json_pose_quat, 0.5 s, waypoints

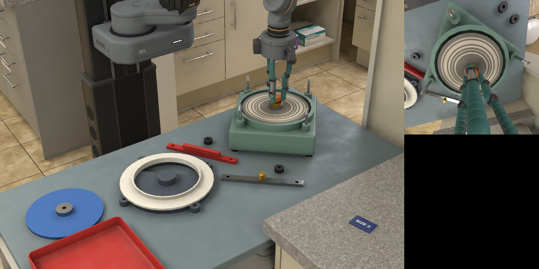R 516 229 133, -1 0 -100, -47 88 0, 29. Base. Camera 1741 -803 993, -72 45 -53, 55 84 -3
{"arm": {"position": [0.516, 0.229, 0.133], "rotation": [0.004, 0.241, -0.970, 0.000], "gripper": 0.029}, "base": [0.000, 0.000, 0.000]}

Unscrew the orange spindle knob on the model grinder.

{"arm": {"position": [0.517, 0.229, 0.134], "rotation": [0.005, 0.492, -0.870, 0.000], "gripper": 0.020}}
